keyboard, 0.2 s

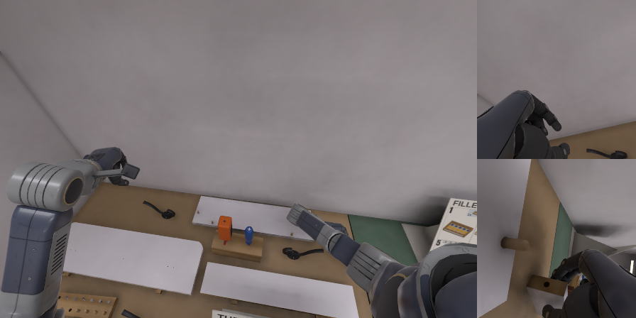R 394 808 310, 43 64 -64, 83 0 56, 27, tips 15 26 124, 24 66 125, 6 68 125, -10 40 66, -22 39 59. L -304 419 350, -5 97 25, 19 26 -95, 10, tips 15 -29 125, 16 -64 125, 6 -44 74, -10 -41 66, -21 -39 59. Base. Camera 1706, 0 71 70, 100 0 0

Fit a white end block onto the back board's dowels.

R> x7 thumb 0 3 0 index 0 -2 0 middle 0 -2 0
